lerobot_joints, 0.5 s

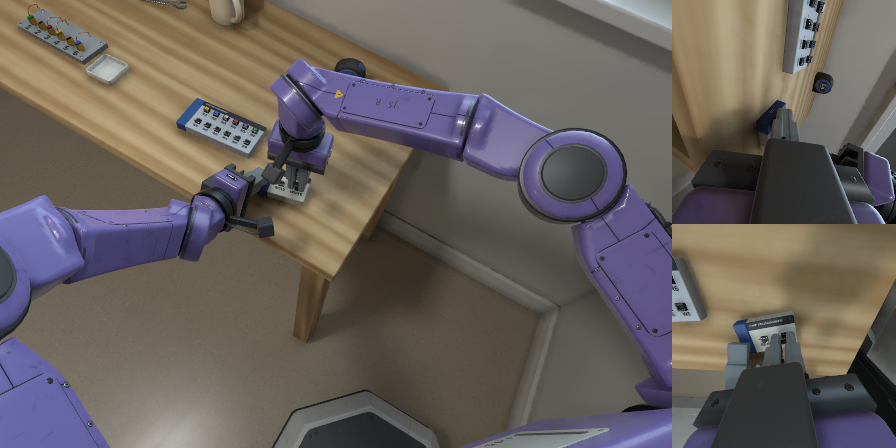R joints 103 -8 54 49 101 86 -128, 586 40 764, 0 0 -100, -50 -87 0, 9. L joints 117 24 21 100 129 -33 -84, 616 102 752, 65 -62 -45, 29 -34 89, 0. Torso joints 596. Camera 186 157 1385, 43 -23 -88, -26 -96 12
{"right_j1.pos": 102.7, "right_j2.pos": -8.1, "right_j3.pos": 54.3, "right_j4.pos": 48.9, "right_j5.pos": 100.9, "right_j6.pos": 85.6, "right_j7.pos": -127.6, "right_grip.pos": 9, "left_j1.pos": 117.4, "left_j2.pos": 24.0, "left_j3.pos": 21.2, "left_j4.pos": 100.2, "left_j5.pos": 129.0, "left_j6.pos": -33.3, "left_j7.pos": -84.5, "left_grip.pos": 0, "t1.pos": 595.7}

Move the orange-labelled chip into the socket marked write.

{"right_j1.pos": 101.3, "right_j2.pos": -8.7, "right_j3.pos": 54.0, "right_j4.pos": 46.9, "right_j5.pos": 100.8, "right_j6.pos": 85.7, "right_j7.pos": -128.7, "right_grip.pos": 0, "left_j1.pos": 116.1, "left_j2.pos": 22.7, "left_j3.pos": 21.0, "left_j4.pos": 99.0, "left_j5.pos": 128.8, "left_j6.pos": -31.8, "left_j7.pos": -84.2, "left_grip.pos": 0, "t1.pos": 594.7}
